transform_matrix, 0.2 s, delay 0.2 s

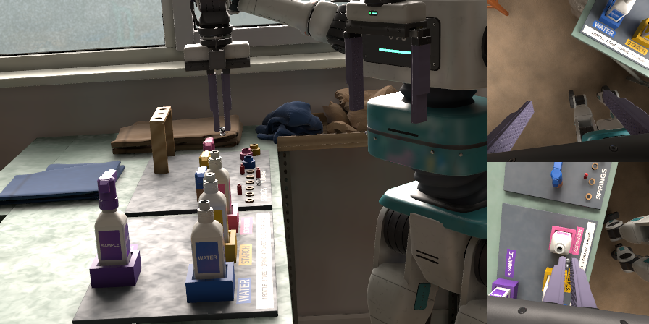R 383 -267 239, -1 -1 -100, -84 55 0, 10. L 361 187 332, 0 0 -100, 0 -100 0, 128. Base. Camera 1236 1092 610, -53 -80 -27, -82 57 -6
right matrix: -0.548 -0.836 -0.006 0.383 -0.836 0.548 -0.008 -0.267 0.009 0.001 -1.000 0.239; gripper: 0.010
left matrix: 1.000 0.001 0.001 0.361 0.001 -1.000 0.001 0.187 0.001 -0.001 -1.000 0.332; gripper: 0.128
base: 0.000 0.000 0.000

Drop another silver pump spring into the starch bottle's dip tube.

right matrix: -0.566 -0.824 0.001 0.454 -0.824 0.566 0.003 -0.191 -0.003 0.001 -1.000 0.251; gripper: 0.008
left matrix: 1.000 0.001 0.000 0.361 0.001 -1.000 -0.001 0.187 0.000 0.001 -1.000 0.333
